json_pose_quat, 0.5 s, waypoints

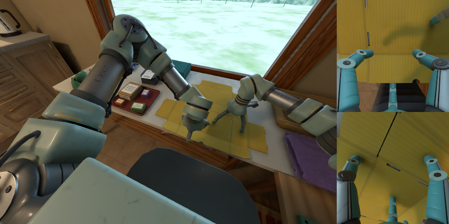R 575 -130 15, 0 0 -100, -100 1 0, 142, tips 0 -82 147, 71 41 147, -71 41 146. L 432 43 36, 29 0 -96, 47 -87 14, 101, tips 0 57 146, 49 -28 147, -54 -31 146. Base. Head 23 49. Camera 97 31 520, 61 26 -75, 39 -92 0
{"right": {"position": [0.575, -0.130, 0.015], "rotation": [0.000, -0.703, 0.711, -0.001], "gripper": 0.142, "thumb": [0.000, -0.082, 0.147], "index": [0.071, 0.041, 0.147], "middle": [-0.071, 0.041, 0.146]}, "left": {"position": [0.432, 0.043, 0.036], "rotation": [0.039, 0.957, 0.250, 0.142], "gripper": 0.101, "thumb": [0.000, 0.057, 0.146], "index": [0.049, -0.028, 0.147], "middle": [-0.054, -0.031, 0.146]}, "base": [0.000, 0.000, 0.000], "head": [0.401, 0.848]}

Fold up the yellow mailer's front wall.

{"right": {"position": [0.572, -0.131, 0.005], "rotation": [0.000, -0.702, 0.712, -0.001], "gripper": 0.133, "thumb": [0.000, -0.077, 0.148], "index": [0.062, 0.041, 0.149], "middle": [-0.061, 0.037, 0.150]}, "left": {"position": [0.495, 0.041, 0.087], "gripper": 0.086, "middle": [-0.044, -0.025, 0.147]}, "head": [0.400, 0.848]}
